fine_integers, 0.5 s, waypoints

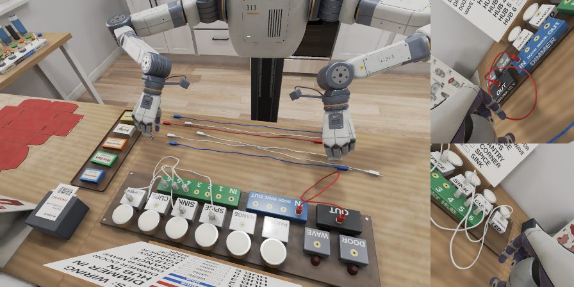R 544 -318 926, 3 -17 -98, 100 -5 4, 14, tips 16 27 124, 15 67 125, 6 43 74, -10 40 66, -21 39 60. L 533 254 907, 1 28 -96, -100 3 0, 13, tips 16 -27 124, 15 -67 125, 6 -44 74, -10 -40 66, -22 -39 59. Base. Camera 1011 91 1485, -61 -25 -75, -25 96 -12
54439,-31800,92555,21671,20636,-1521,1353,1556,2668,12402,1531,6717,12527,609,4326,7364,-987,4009,6596,-2115,3860,5986,53262,25398,90746,-20426,20930,2826,1303,1568,-2721,12387,1542,-6679,12532,615,-4369,7376,-975,-4007,6617,-2152,-3935,5944,0,0,0

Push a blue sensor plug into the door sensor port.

49087,-29811,89002,20283,19964,-3858,1362,1559,2678,12402,1532,6674,12521,577,4363,7361,-993,4003,6567,-2072,3867,5953,50270,30589,89227,-19839,20368,3891,1288,1563,-2730,12387,1474,-6663,12526,589,-4405,7324,-975,-4007,6625,-2150,-3869,5933,0,-3,0
